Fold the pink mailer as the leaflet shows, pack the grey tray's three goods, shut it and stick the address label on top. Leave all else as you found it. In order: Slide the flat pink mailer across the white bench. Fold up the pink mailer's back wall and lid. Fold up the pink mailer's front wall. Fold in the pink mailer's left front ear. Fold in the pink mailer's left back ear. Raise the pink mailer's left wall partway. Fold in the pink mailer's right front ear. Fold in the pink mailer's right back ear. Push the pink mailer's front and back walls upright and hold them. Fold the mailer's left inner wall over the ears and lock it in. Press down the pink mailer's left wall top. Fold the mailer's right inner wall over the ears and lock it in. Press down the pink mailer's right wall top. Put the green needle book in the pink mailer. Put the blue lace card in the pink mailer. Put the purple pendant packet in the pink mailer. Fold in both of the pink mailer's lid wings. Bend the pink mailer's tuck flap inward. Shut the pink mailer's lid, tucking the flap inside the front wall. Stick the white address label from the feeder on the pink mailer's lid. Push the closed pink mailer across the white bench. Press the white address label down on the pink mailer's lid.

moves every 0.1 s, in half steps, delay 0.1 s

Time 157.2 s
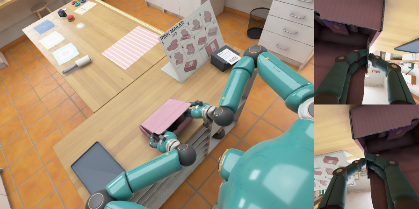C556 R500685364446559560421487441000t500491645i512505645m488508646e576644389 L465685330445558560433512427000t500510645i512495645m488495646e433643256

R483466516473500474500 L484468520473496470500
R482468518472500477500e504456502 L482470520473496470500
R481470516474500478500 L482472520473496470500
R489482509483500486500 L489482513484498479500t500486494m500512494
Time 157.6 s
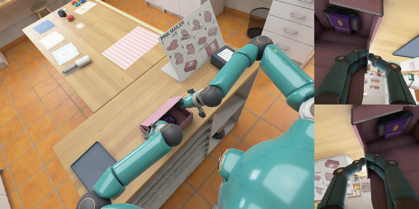C556 R498678367458578546418490444000t500491645i512505645m488508646e578634390 L462678334457577547435510424000t500510645i512495645m488495647e433634255

hold
R500500498
L500502500498496496500
hold
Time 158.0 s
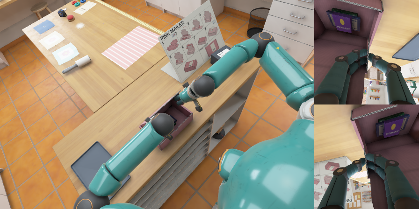C556 R496676368463584540417490445000t500491645i512505645m488508646e577632390 L461675335463583542436509424000t500510645i512495645m488495647e433632255

L500502502
Rt500510495i500493497m500493497 Lt500489495i500506497m500509495
Rt500504498i500498499m500498499 Lt500496499i500502499m500503499
Rt500499500i500501500m500501500 Lt500501500i500499500m500499500
Rt500498500i500502500m500502500 Lt500502500i500498500m500498500
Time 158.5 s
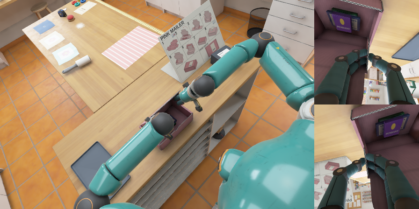C556 R496676368463584540417490445000t500491645i512505645m488508646e577632390 L461675335463583541436509423000t500510645i512495645m488495647e433632255

Rt500497500i500504500m500504500 Lt500503499i500496500m500496500
Rt500497500i500505500m500505500 Lt500503499i500495500m500495500
Rt500488499i500513501m500512500 Lt500511499i500486501m500485500
Rt500485499i500514501m500512500 Lt500515499i500485501m500482499
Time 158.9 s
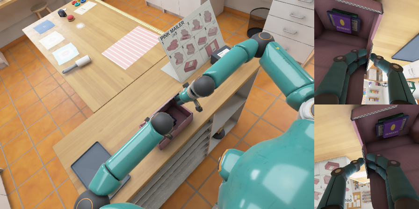C556 R496676368463584540417490444006t500486646i512509645m488511646e577632390 L461676335463584540437510423006t500515646i512492645m488492647e433632255

Rt500486499i500512501m500510500 Lt500514499i500487501m500479499
Rt500494500 Lt500505500m500489500
Rt500501500 Lt500498500m500498500
Ri500502500 Lm500503501
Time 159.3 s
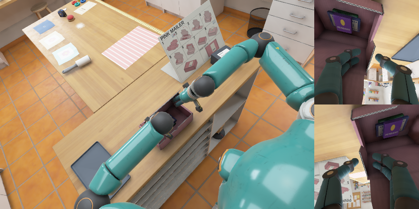C556 R496676368463584540418490444033t500472645i512522646m488523646e577632390 L461676335463584540437510423037t500530645i512478646m488473646e433632255

R500500500 L500498498t500497500
R504492496 L504490496
R507484491 L507484491
R507486493 L505488493
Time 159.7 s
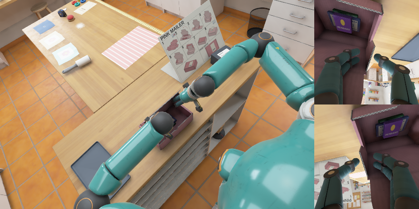C556 R496675367463584540418491444032t500474645i512524646m488524646e577631390 L461675335463584540437510423033t500526645i512477646m488475647e433632255

hold
L500500500
hold
R502498498t500503500i500496500m500496500 L502498498
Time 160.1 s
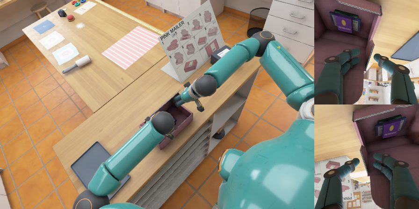C556 R497674366463584540418491444032t500474645i512524646m488524646e577630390 L462673334463584540437510423032t500526645i512477646m488476647e433631255

R513484491t500504500i500495500m500495500 L507484485
R529472487 L509472469
R549476507t500504500i500496500m500496500 L487476451
R564490536t500499500i500499500m500499500 L458490440e484484415
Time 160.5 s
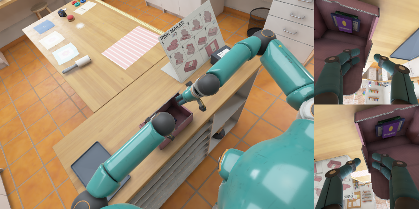C556 R500671365463584540418490444025t500478645i512520646m488520646e579628390 L463670331463584540437510423032t500526645i512477646m488476647e433629253

R567500554t500505499i500496499m500496499 L440500439e484488397
R560504559498498500500t500502500i500499500m500499500 L439502445500500498500e490492398
R533518555490488499500t500506499i500496499m500496499 L460498462503494486500e497494422
R505522552482478500500t500511496i500491497m500491497 L484484481508488473500
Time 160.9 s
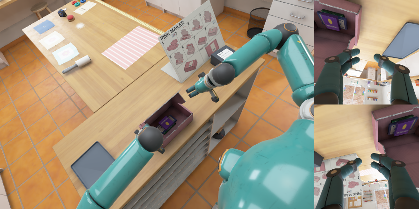C556 R514670375463584540418490444019t500481645i512517646m488517646e599627392 L452669318464584541437510423032t500526645i512477646m488476647e430627234

R491528553476472500500t500501500i500499500m500499500 L497482492509486467500
R489526553476470500500t500497501i500503501m500503501 L499482492511486465500
R487528551476472502500t500494503i500505502 L499482492511484465500
R480528548476472502500 L501482492511484465500
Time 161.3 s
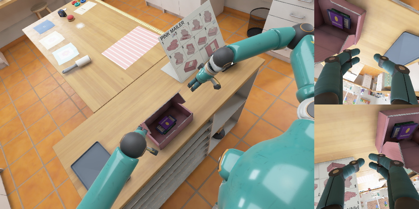C556 R513675385457589518430480432011t500485644i512514645m488514645e611629391 L451666315479588543449528419032t500526645i512477646m488476647e430625223

R468528547478470502500 L501484494509486467500
R452528545478470502500 L503484494509486467500
R433528538478472502500 L504482498511486465500
R417528534478472500500 L506480499511486465500
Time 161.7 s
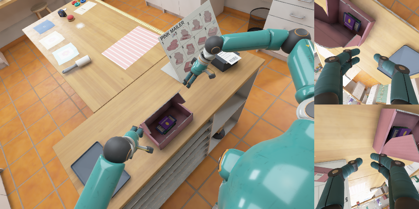C556 R506681395455589493446467423018t500482646i512517646m488517646e607636392 L452662314496588548467544417032t500526645i512477646m488476647e432624215

R408532529480472500500 L508480503509486467500
R409538519482476502500 L513482507509486467500
R411546498488484501500e387524476 L517480514511486467500
R415552476494490501500e403522471 L524478520511486467500
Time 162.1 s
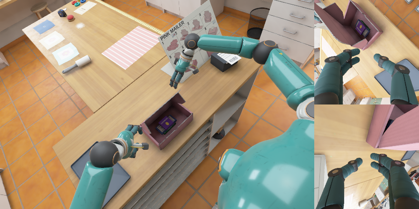C556 R488688400458585470462453420018t500482646i512517646m488517646e582645391 L454657315513583555489556418032t500526645i512477646m488476647e433624210

R422552463498494500500e419524467 L526476524511486467500
R430550458498498500500e431522466 L529476525511484467500
R442540455 L529478527509484465500
R456528454500500502500 L531480529509486465500
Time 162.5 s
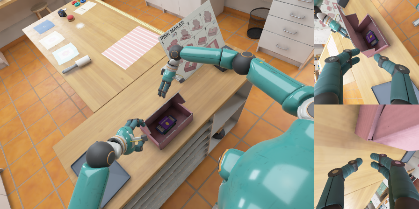C556 R471699393460584463467449420018t500482646i512517646m488517646e563649384 L460652320526573563513562423032t500526645i512477646m488476647e433626211

R475516470 L538480537511486467500
R491506489 L546484544511486467500e492514525
L558492559511486469500e490514545
L567500574509488471500e488518567
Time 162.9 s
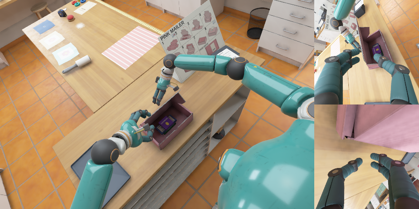C556 R465702386459584463467449420018t500482646i512517646m488517646e559652381 L468648327536561571536561429032t500526645i512477646m488476647e431628214

L574504579510488473500
L572508578508490475500
L549506550507494485500
L518502518
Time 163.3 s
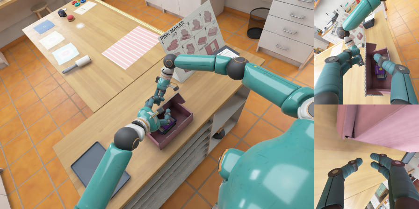C556 R465703386459584463467449420018t500482646i512517646m488517646e559652381 L483648343541549577554555436032t500525645i512477646m488476647e429633231

hold
hold
hold
hold
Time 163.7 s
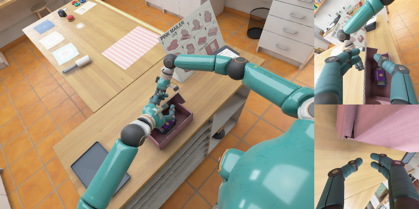C556 R465702386459584464467449420018t500482646i512517646m488517646e559651381 L486648346541547578556555438032t500526645i512477646m488476647e429634233

R505500493 L493516515498498496500
R509500487 L488530527496498496500
R511502487 L489536531
R511500489 L492530525498500500500
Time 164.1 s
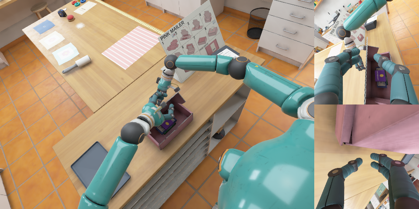C556 R466703384459584464467449420018t500482646i512517646m488517646e560652382 L484652350541547578557553437032t500526645i512477646m488476647e429636236

L497522514
L499512506
L498506502
hold
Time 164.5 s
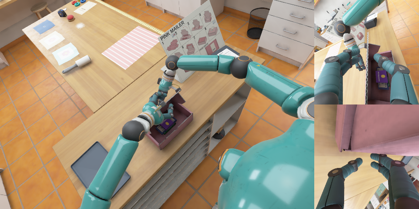C556 R467702383459584464467449420018t500482646i512517646m488517646e563652383 L483656352541548577557552437032t500526645i512477646m488476647e430639239

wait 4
L500498500
hold
L500498500
hold
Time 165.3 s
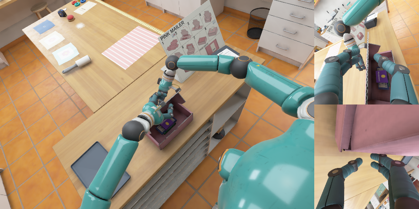C556 R467702383459584464467449420018t500482646i512517646m488517646e563652383 L483656352541548577557552437032t500526645i512477646m488476647e430639239

hold
Lt500497501i500504500m500505500
Lt500496501i500505500
Lt500496500m500506500
Lt500494500i500505500m500506500
Lt500494500i500505500m500506500
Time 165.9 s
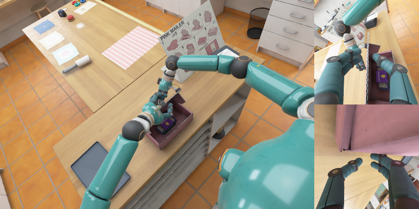C556 R467702383459584464467449420018t500482646i512517646m488517646e563652383 L483656352541548577557552437025t500522646i512480646m488480647e430639239

Lm500506500
Lt500495500i500505500m500506500
Lt500494500i500505500m500506500
Li500505500m500506500
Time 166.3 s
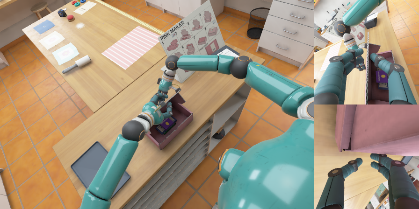C556 R467702383459584464467449420018t500482646i512517646m488517646e563652383 L483656352541548577557552437013t500516646i512485646m488487647e430639239

Lt500495500i500505500m500506500
Lt500494500i500505500m500506500
Lt500494500i500505500
Lt500500499i500505500m500501499
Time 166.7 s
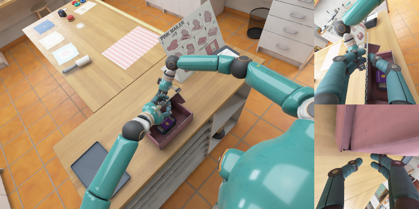C556 R467702383459584464467449420018t500482646i512517646m488517646e563652383 L483656352541548577557552437001t500510646i512491647m488493647e430639239

Lt500494497i500504498m500507497
Lt500487493i500508495m500512494
Lt500481490i500511494m500515493
R500500498 Lt500482491
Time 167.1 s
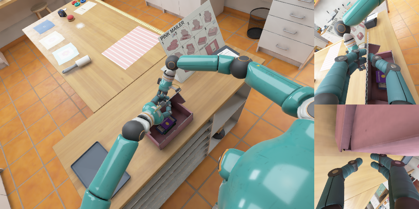C556 R467703383459584464467449420018t500482646i512517646m488517646e563652383 L483656353541548577557552437000t500510646i512493646m488494647e430639239

hold
hold
hold
L502500500502500500500
L504504496511500509500
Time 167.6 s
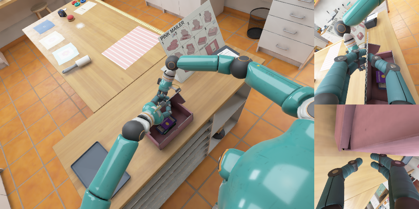C556 R467703383459584464467449420018t500482646i512517646m488517646e563652383 L483656353541548578557553437000t500508645i512493646m488494647e430639239

L507508491522500520500
L509512489527500526500
L509514491529500525500
L507514493529500525500t500484492i500513494
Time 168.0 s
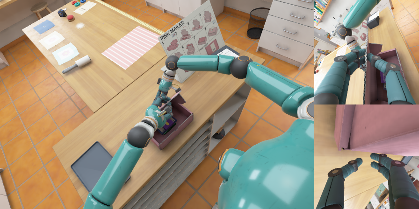C556 R467702383459584464467449420018t500482646i512517646m488517646e563652383 L484657351536542584550567445000t500508645i512492646m488495647e429641236

L505516493529500525500
L506518495527500526500
L504520496527500528500
L504520498529500527500i500516493m500512494
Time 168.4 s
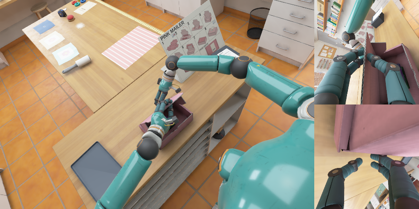C556 R467703383459584464467449420018t500482646i512517646m488517646e563652383 L486659350530529591536585461000t500508645i512490647m488495647e430651232

L502522500529500527500
Ri500501500 L500524500527500528500
L498526502527498528500t500486493i500519491
Ri500502501 L494528505527498526500
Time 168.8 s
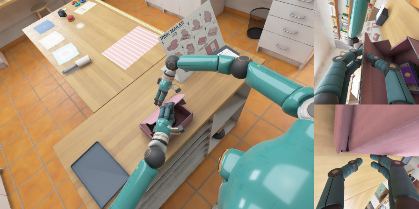C556 R467702383459584464467449420017t500482646i512516646m488517646e563652383 L487661348526514595518596481000t500507645i512488647m488496646e434665229

Ri500503501 L493530507527498526500
L491530509527498528500i500521490
Ri500504501 L491530509527498528500
L491530509527498528500
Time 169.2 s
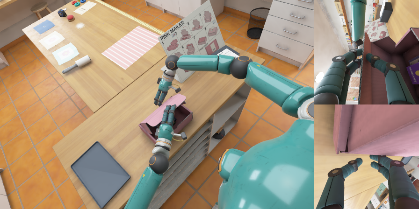C556 R467702384459584464467449421017t500482646i512515646m488517646e562652383 L488665348525498597500600502000t500506644i512488647m488495646e440679225

Ri500505501 L491530511527498528500
L491528511527498528500
Ri500505501 L489528513525498526500t500487494i500517493m500515494
Ri500505501 L482534520522498522500
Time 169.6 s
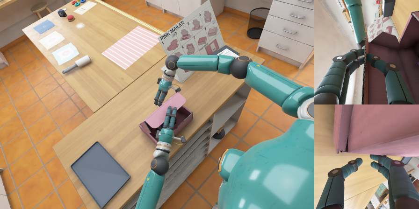C556 R467702383459584464467449421018t500482646i512516646m488517646e563652383 L487669349527483595481595523000t500507644i512491646m488494647e449692223

R502502498500498500500 L478542526518498516500
Ri500505501 L482534520509498509500i500514494m500517492
Lt500486493i500511495m500517492
hold
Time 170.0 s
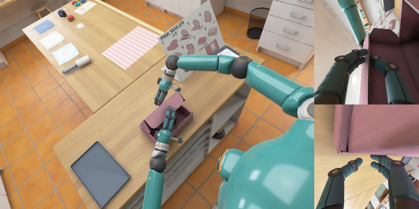C556 R467702384459584464467449420018t500482646i512517647m488517646e563652383 L484674352529472592469588536000t500508645i512495645m488490648e458701224

R500502496
L494508505t500489494i500507496m500514494
L500500500t500496499i500503499m500505499
L504490496t500501500i500499500m500499500
L507484491491500493500t500503500i500498500m500498500
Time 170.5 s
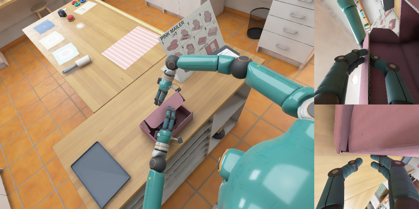C556 R467702384459584463467449421018t500482646i512517647m488517646e562652383 L484673352529473592469588536000t500508645i512494646m488490648e458701224

Ri500504501 L507484489487500487500t500504500i500498500m500496500
L510494475489500491500t500505500i500498499m500495500
L516506460t500511500i500489499m500489499
Ri500499500 L523508450t500516500i500483499m500485499
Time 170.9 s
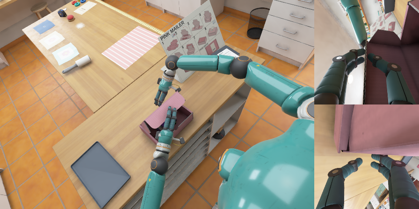C556 R467702383459584463467449420020t500482646i512520647m488517646e563652383 L486671349527477594474592530007t500512646i512489647m488487648e454697221

Ri500497499 L527498447t500514500i500480499m500488499
L518488460495506513500i500489500m500492499
L508478479490510525500i500497501m500497500
L501474490489512531500m500499500
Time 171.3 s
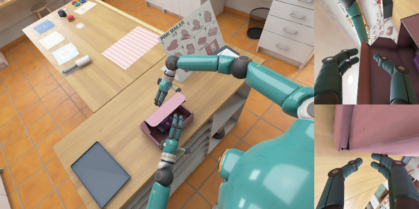C556 R467703383459584463468449420019t500482646i512519647m488517646e563652383 L491671338529480594471591528038t500527646i512471646m488473647e454695212

Ri500499500 L501474492489514533500
L503474490489514533500
L503474490487514533500i500501500
L501474492487512533500m500501500
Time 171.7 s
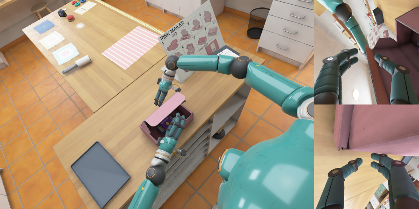C556 R467702383459584463468449420018t500482646i512518647m488517646e563652383 L492666336541496591452584525039t500528646i512472647m488472647e437670214

L499474494487512533500
L502478496489512531500
L500478498489512529500
L500480500488512527500
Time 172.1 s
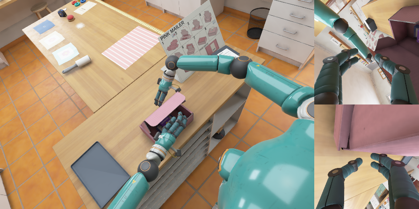C556 R467703383459584463468449420018t500482646i512517647m488517646e563652383 L493661334547515587435573523038t500528646i512473647m488473647e430642218

L498480502488512527500
L498482504490510527500
L500482504490510527500
L500484504488512527500
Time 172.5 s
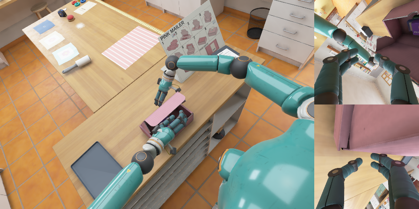C556 R467703383459584463467449420018t500482646i512517647m488517646e563652383 L493658334549531582424560523038t500528646i512473647m488473647e432618223

L501484508489512529500
L499482510489512533500
L499482510487512533500
L499482512487512533500
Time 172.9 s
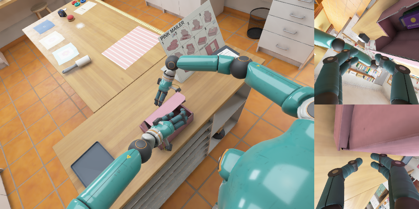C556 R467703383459584463467449420018t500482646i512517647m488517646e563652383 L493655336547547574414544526038t500528646i512473647m488473647e440595230

L499484512487512533500
L499484514487512533500
L497484514487512533500e572432537
L497486514487512533500e567444534
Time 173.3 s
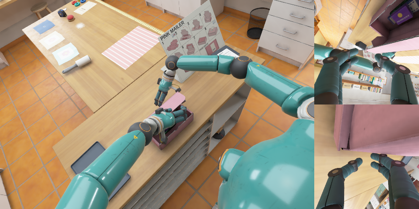C556 R467703383459584463467449420018t500482646i512517647m488517646e563652383 L492652338540564565408525531038t500528646i512473647m488473647e454576238

L497488514487512533500e565454534
L498488516489512533500e563462534
L498488518489512533500e559468535
L496490518487512533500e556474535
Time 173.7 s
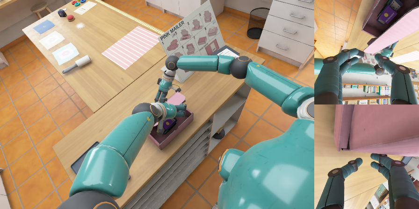C556 R467703383459584463467449420018t500482646i512517647m488517646e563653383 L491650341528578556408505538038t500528646i512473647m488473647e468566245

L496492520487512533500e546484536
L494496523489512533500e538492537
L490496525489512533500e540494538
L488498527489512531500e538496543
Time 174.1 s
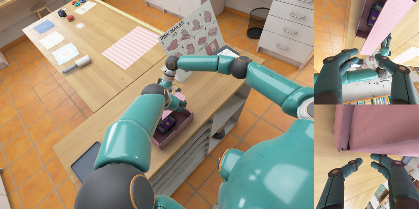C556 R467703383459584463467449420018t500482646i512517647m488517646e563653383 L490648345512588547413487547038t500528646i512473647m488473647e478562252

L487502531487514531500e533504547
L485504534487512533500e529508550
L483510534487512533500e525514550
L483506536489512533500e525514548
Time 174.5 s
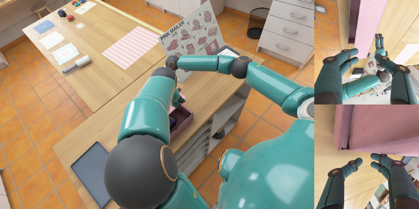C556 R467703383459584463467449420018t500482646i512517647m488517646e563653383 L486649351494592538423472557038t500528646i512473647m488473647e485563262

L481508536489512533500e521520550
L483506534491512531500e520520544
L488506521494508521500e513514529
L497502508
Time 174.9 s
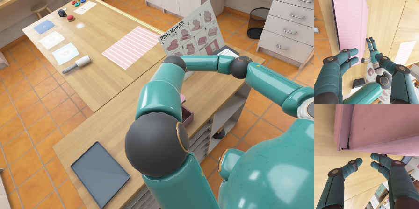C556 R467703383459584463467449420018t500482646i512517647m488517646e563653383 L482650358475591532436460566038t500528646i512473647m488473647e489566272

hold
hold
hold
hold
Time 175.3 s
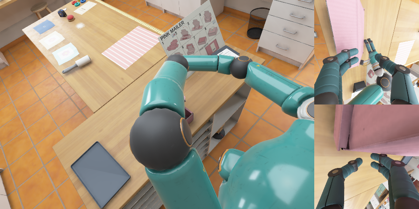C556 R467703383459584463467449420018t500482646i512517647m488517646e563652383 L482650359472591531439458567038t500528646i512473647m488473647e490567274

L502520500498498498500e491510509
L506540497e479518516
L508546495496500496500e473522517
L508532495496500496500e475518510
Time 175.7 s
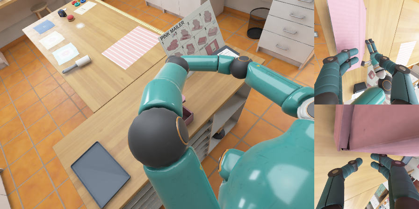C556 R467703383459584463467449420018t500482646i512517647m488517646e563653383 L482655359472591530438459567038t500528646i512473647m488473647e488569275

L504528496496500496500e475520510
L500520500498500496500e476516506
L498522500498500496500e479518510
L496524502498500498500e481518510
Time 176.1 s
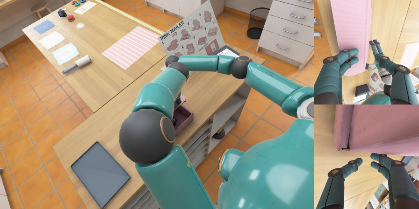C556 R467703383459584463467449420018t500482646i512517647m488517646e563652383 L483661358475593528437463568038t500528646i512473647m488473647e483573277

L496528502498500498500i500499500m500499500e483520512
L496528502e485518511
L500528500e487516509
L504530496i500497501e493512509
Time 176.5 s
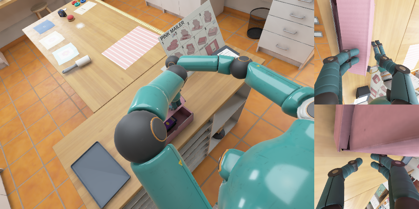C556 R467703383459584463467449420018t500482646i512517647m488517646e563653383 L483665359477594526436465569036t500528646i512475646m488475646e479576279

L509538489500500502500m500497501e489514507
L513536485502500504500i500497501e490510505
L513538485504500504500i500498501
L514540483504500504500m500498501e505506510
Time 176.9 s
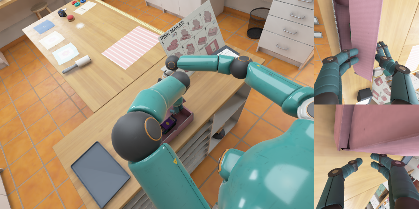C556 R467703383459584463467449420018t500482646i512517647m488517646e563652383 L485671357475593527437463568040t500529646i512472646m488473646e477579280

L515540485504500504500m500500501e503510512
L513538487507500505500i500501500e505508512
L511536489509500507500i500502499m500502500e507508513
L507534493509500509500t500498500i500503500m500503500e505512516
